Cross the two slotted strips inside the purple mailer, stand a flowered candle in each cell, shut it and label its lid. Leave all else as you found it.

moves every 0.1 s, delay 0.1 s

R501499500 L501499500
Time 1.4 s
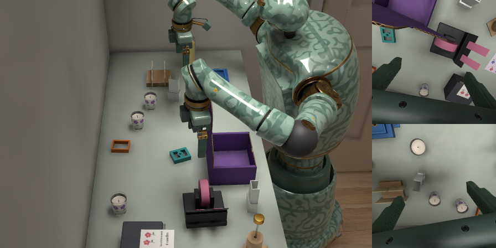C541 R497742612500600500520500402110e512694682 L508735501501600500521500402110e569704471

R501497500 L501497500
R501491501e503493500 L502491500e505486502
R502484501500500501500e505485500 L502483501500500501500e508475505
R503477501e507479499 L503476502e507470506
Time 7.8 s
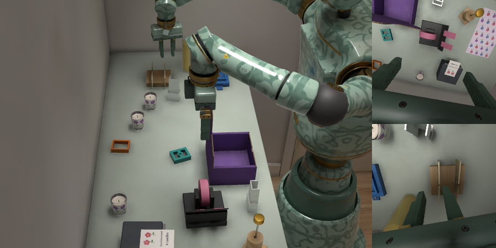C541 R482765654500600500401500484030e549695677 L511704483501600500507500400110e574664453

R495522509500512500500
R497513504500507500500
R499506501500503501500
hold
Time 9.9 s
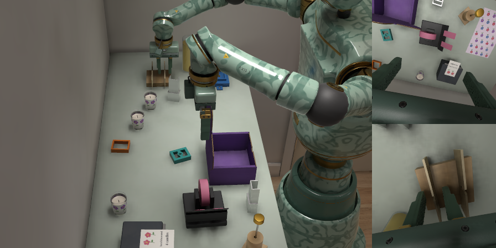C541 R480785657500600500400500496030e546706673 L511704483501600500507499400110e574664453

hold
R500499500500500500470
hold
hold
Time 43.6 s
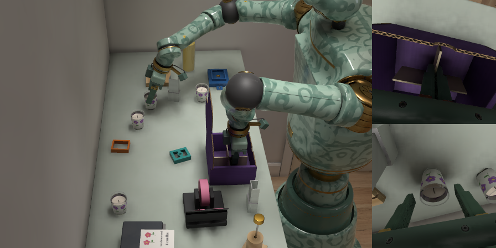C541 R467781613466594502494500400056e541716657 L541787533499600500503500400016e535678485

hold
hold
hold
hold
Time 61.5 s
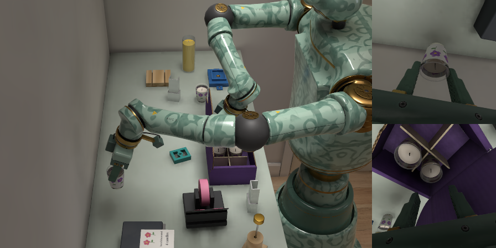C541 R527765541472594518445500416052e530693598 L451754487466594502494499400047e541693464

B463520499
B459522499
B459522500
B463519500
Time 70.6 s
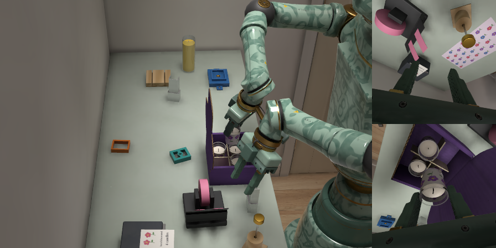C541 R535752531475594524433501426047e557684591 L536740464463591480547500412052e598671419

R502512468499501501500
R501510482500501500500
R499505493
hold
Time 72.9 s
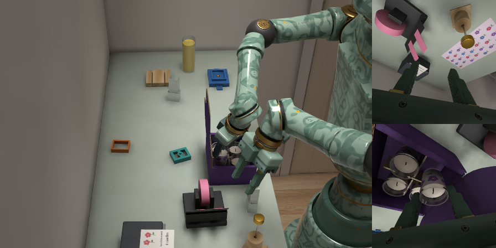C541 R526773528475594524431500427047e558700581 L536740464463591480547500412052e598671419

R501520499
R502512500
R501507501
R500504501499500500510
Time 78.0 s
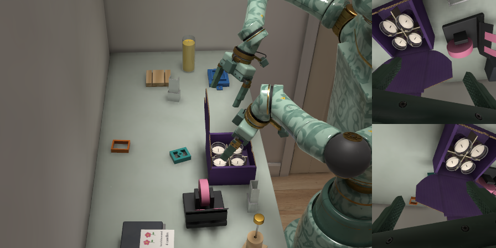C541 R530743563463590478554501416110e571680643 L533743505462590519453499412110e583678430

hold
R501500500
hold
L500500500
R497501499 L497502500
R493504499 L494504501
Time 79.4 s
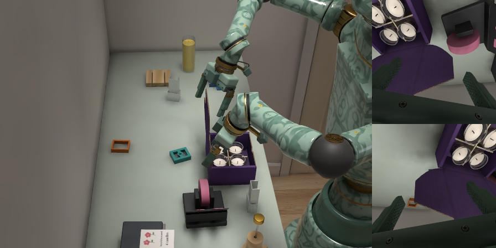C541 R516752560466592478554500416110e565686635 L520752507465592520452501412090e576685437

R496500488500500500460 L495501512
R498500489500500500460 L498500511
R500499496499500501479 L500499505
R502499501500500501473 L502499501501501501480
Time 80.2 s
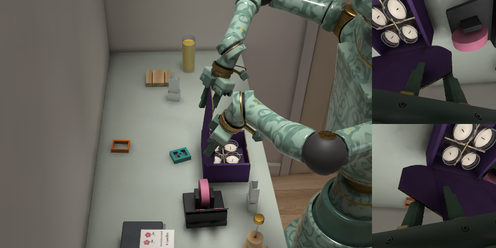C541 R516752557466591477554499416033e565686635 L519753510464591520453501412033e576685437

R513499507497509500500 L514498494503491500500
R513499503496512498500 L513498496504488498500
R511499502495514496500 L511499499505486497500
R510499500494516495504 L509499501506484496504
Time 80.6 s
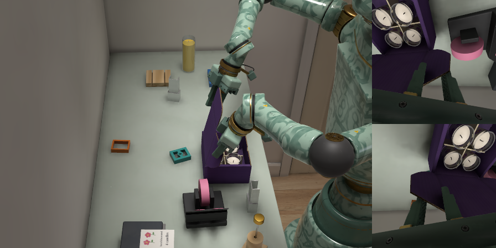C541 R522752559464590477541493409028e566687638 L525752508463590520465507407028e578683435

R509499497494517494500 L508499503507483495500
R508499494494517494500 L507498506507483495500
R507499492494516494500 L507498508506483495497
R507499492494515494500 L506499509506484495500
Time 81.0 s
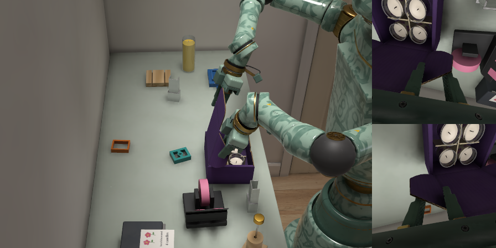C541 R525752557466591477517482403032e565689637 L528752510464591520490518402033e577682436

R507499490495513494500 L505499511506487494500
R508500486495510493500 L506500514506490494500
R507500483495505493500 L506500517506494494500
R506500483495502494500 L505500518505498494500
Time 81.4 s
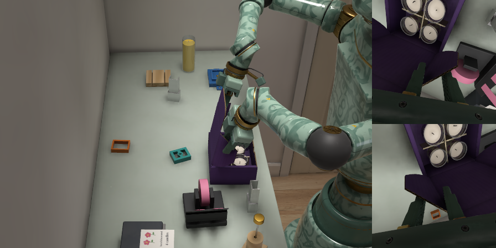C541 R528752553471593476497474403032e563691634 L530752515468592521510526404030e575681440

R504500486496500496500 L503500514504501496503
R503500490 L501500509503501498500
R502499494499499499500 L501500505
L501500502
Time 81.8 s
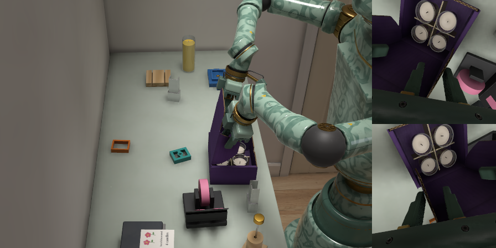C541 R529752548475593473495471404032e562692632 L531752520473593526512530405033e574682442

hold
hold
hold
hold
R501499501500500501500 L501501499499502501500
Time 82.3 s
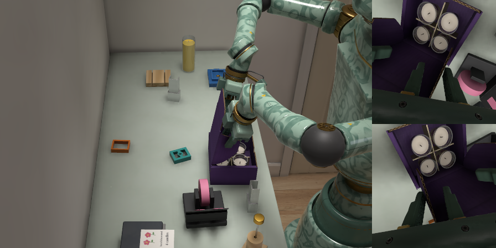C541 R529752548476593473495471405032e562692632 L531752520473593526511530405033e574682442

R501498505501500502500 L501501497498505503500
R501497510502500504500 L501501495496509506500
R500495514503500505500 L501502494494512508500
R500492515503500505500 L502503493493512509500
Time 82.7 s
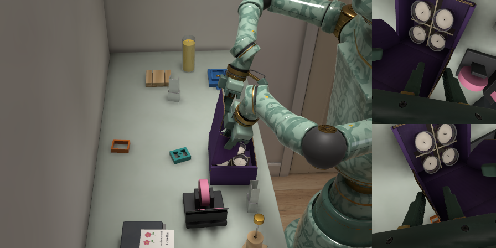C541 R529751551472593475496473404032e563691633 L531753519470592525500526403033e574683441

R500487513502500504500 L502503492493513509500
R498478510502500503500 L501502492493513509500
R494472507 L502502493493513509500
R485470507501499498500 L502502493493513510500
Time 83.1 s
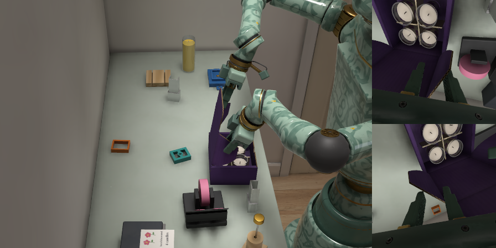C541 R528742556467592478498476403032e566685637 L532754515461589521475512404033e576684438

R476470506501498495500 L501502493493514510500
R469472499501498494500 L501502493493513509500
R468475490501498494468 L501502492494512508500
R476479477501497495500 L501501494496509506500
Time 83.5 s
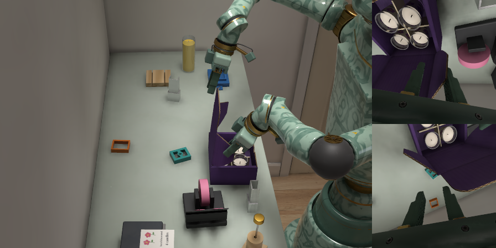C541 R515730556475594478499477403021e564679631 L532755512453585521455498411033e578686434

R487485466501497495500 L501500496497506504500
R500492461501497495500 L502500499498503502500
R510498463501498495500 L501500500499501501467
R513502473501499496500
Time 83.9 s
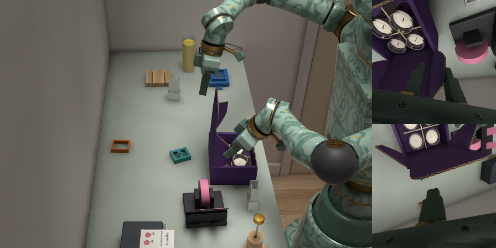C541 R513726542483596479501478402000e560676617 L533755511451584522450493413032e579686433

R510502484501499498500
R505501494
R502500499
hold
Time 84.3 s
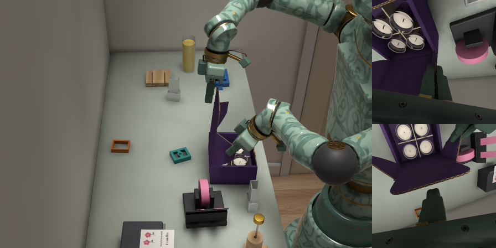C541 R516727536486597480501480402000e559676610 L533755511451584523450494413002e579686432

hold
L500500500499500500500
hold
hold
R500500501
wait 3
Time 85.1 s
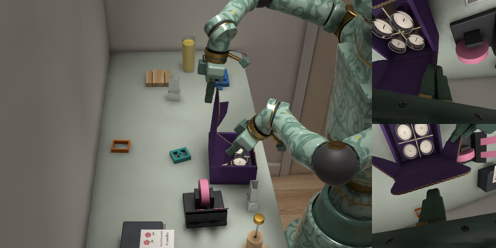C541 R516727536486597480501480402000e559676610 L533755511451584523450494413002e579686432

R505499500
R509500500
R515500501499500501500
R521500501499500502500
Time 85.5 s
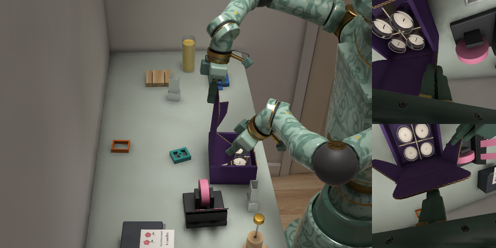C541 R520727536486597479502479402000e560676613 L533755511451584523450494413002e579687432

R523502501500501504500
R523505501500501504500
R521510501500501504500
R519513501500501504500
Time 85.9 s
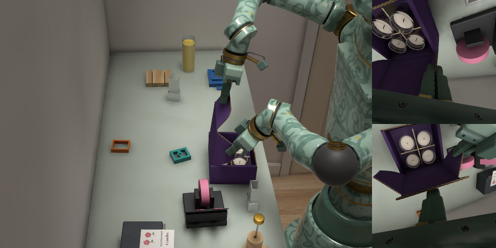C541 R529729536479595479502479402000e561675617 L533755511450583523450494414002e579687432

R516517500500501504500
R513520500500501504500
R508521500500501504500
R505522500500501504500
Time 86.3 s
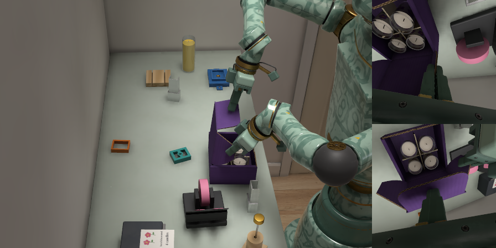C541 R534737536472594479502479402000e560678619 L533755511450583523450494414002e579687432

R500523500500501504500
R496523501500501505500
R493519500500501505500
R494514500500501503500
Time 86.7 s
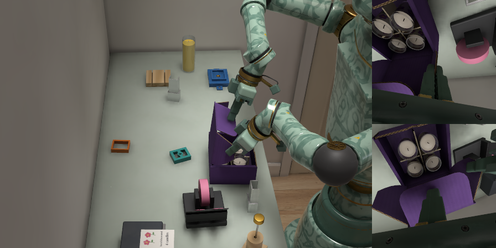C541 R533745536465592479502479402000e559682619 L533756511450584523450494414002e579687432

R496508500
R498504501
R499502501501500500500 L501499500
hold
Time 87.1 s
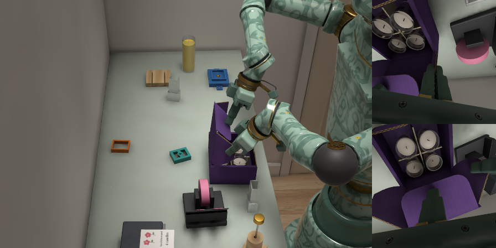C541 R532748536463591480502479402000e559684618 L533755511451584523450494413002e579687432

hold
R499500500
L501499500499500500528
R501497500500500499500
R504492500500500498500
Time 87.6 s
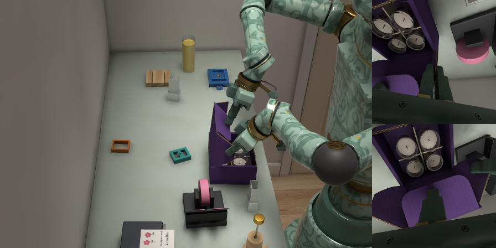C541 R532748536464591480502479402000e559683618 L533755511451584523450494413030e579686432

R506485500500499496500 L500500500
R507478501500498495500e502494503
R503473501500499494500e503491503 Le499496503
R499472501500500494500
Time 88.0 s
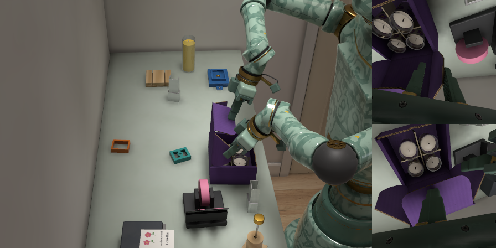C541 R534741536470593480502479402000e560680619 L533756511451584522450494413030e579686433

R496473503498502494500
R494478507497506493500 L502500499
R491484512496510492500 L503496499
R490491517494513491500 L506490498
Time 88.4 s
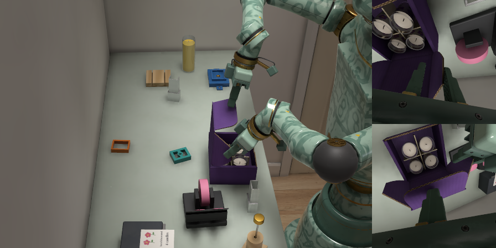C541 R532730539478595478493476403000e561677622 L533755511451584522450494414030e579685433

R490498521494514490500 L510482496
R490503522494514490540 L513477495500499499500
R489505521494514490540 L512476495502497497500
R489507521494514490540 L509476496505496494500
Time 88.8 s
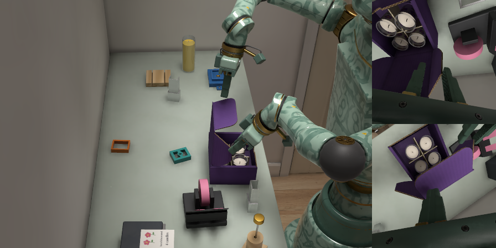C541 R528730546486595474472471409006e563680628 L537748509451584522451494413030e582681430

R489509520494515490526 L504478496508494491500
R489510519494515490500 L499481496510492489470
R490512518494514490500 L494486494511491488500
R490514517494514491500 L491491491511491488500
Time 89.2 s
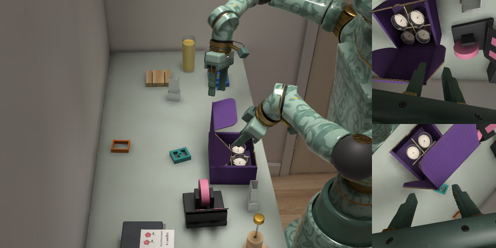C541 R522734556495594466445469422063e565688636 L538738507461587528461512409001e588677425

R491515513494514491500 L489497489510491488500
R493516509494513491500 L488502489510491488500
R495513504496509493500 L488508490511491488500
R497508501497506496500 L488511491511491489500
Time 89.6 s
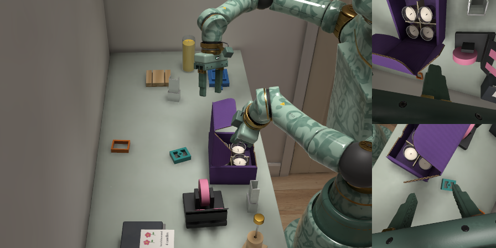C541 R519741562500591458427471438063e566694639 L533738503473588538478532408000e589681423

R499504499 L490513494510491489500
R501501500 L492513497509492490500
L495510500507494493500
L497506501504496496500
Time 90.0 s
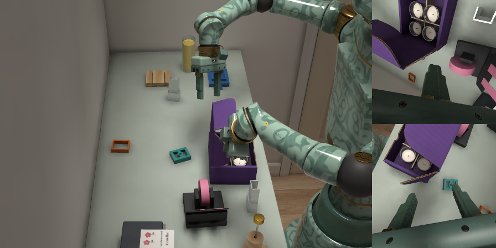C541 R518743562501590456424472441063e566695640 L528744500481586548496548412000e588686422

L499503500502498498500
hold
hold
hold
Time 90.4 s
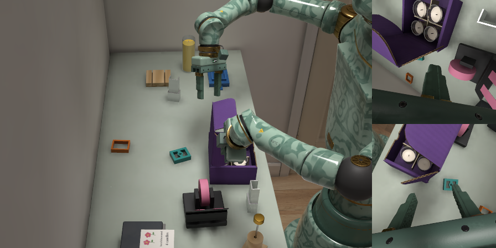C541 R518743562501590456424472441063e566695640 L528745500482585550500550414000e588687422

hold
R501502499 L500502503
R501505497500501500500 L499505505
R502510494 L497510508500501500500
R503513492500502500500 L496512510
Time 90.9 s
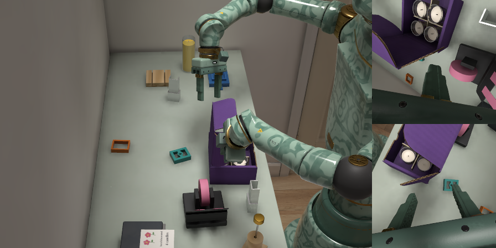C541 R519745560500590456424472442063e566697639 L527748502483585550499550414000e586688424

R505512491 L498510511
R507508491 L503508511
R509504490 L508504512500501500500
R510501490 L511501511
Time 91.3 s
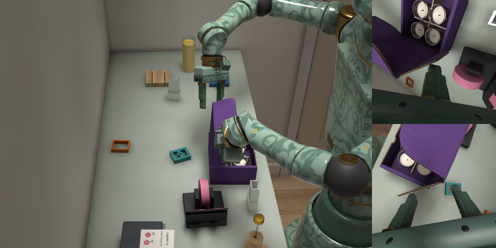C541 R521749556500590456423472443063e565699638 L528751507483585550499550413000e583690426

R510500490 L511500511
R510500489 L511500512
R509501489 L510501513e496493506
R509502490 L510502512e496493506
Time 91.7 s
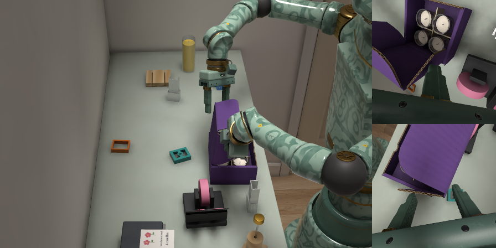C541 R525750552500590456423472443063e565699637 L532752512483585550499550413000e583689427

R510504492 L511503509500500500500e498497503
R512506495 L511505505e499502501
R513507497 L511507503
R513509499 L512509501
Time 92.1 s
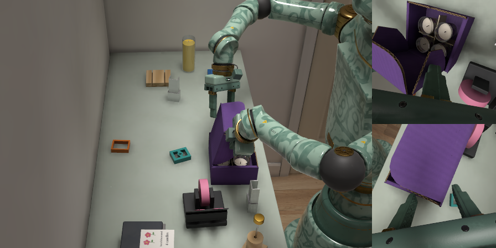C541 R529752549500590456423472443063e564700636 L536754515483585549499550413000e582687428

R512510500 L512511500
R511511500 L511512500
R510512500 L510513500
R508513500 L509514500
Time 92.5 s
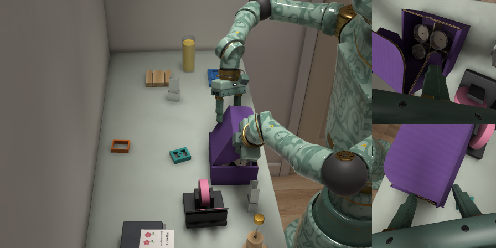C541 R534757549500590456423472443063e565703638 L541758515483585550499550414000e583689427

R507513501 L508514500
R506514501 L507514499
R505514501 L507514499
R504513501 L505513499
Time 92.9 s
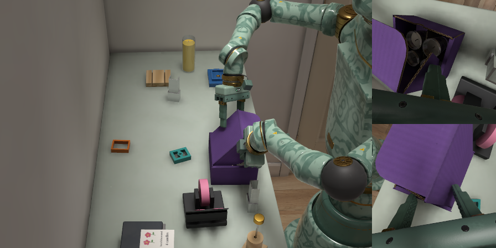C541 R537763549499590456423471443063e567706639 L545765515483585550499550413000e583693426

R503510500 L504510500
R502507500 L502506500
L501503500
R500503500
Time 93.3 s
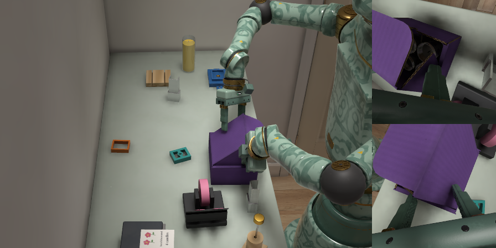C541 R538765549499590456423471443063e567708640 L546769515483585550499550414000e583695426

hold
hold
R500501501502498501500 L501498497
R499502502503494502500 L502496494499500500500
R498502503505489504500 L506488492498499502500
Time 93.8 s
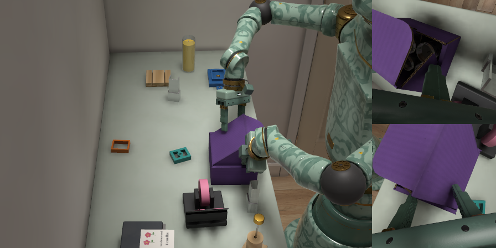C541 R538766549500590457425471440063e566707639 L546768514483585550499550413000e584695425

R496502504506485506500 L511479492497499503500
R496501505507483506500 L517469498495498504500
R496500505507483506500 L521463507493498504500
R495500505507483506500 L521465520493498505500
